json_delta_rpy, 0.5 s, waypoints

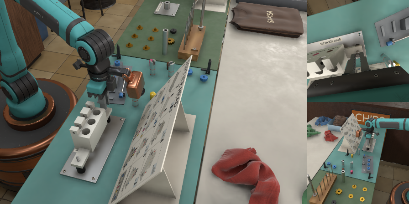R 659 -177 895, 0 0 -100, -10 100 0, 14. Camera 1051 -753 1572, -25 67 -70, 93 36 0

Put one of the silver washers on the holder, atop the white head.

{"arm": {"position": {"x": -0.3, "y": 0.2, "z": -7.2}, "grip": 0.09}}
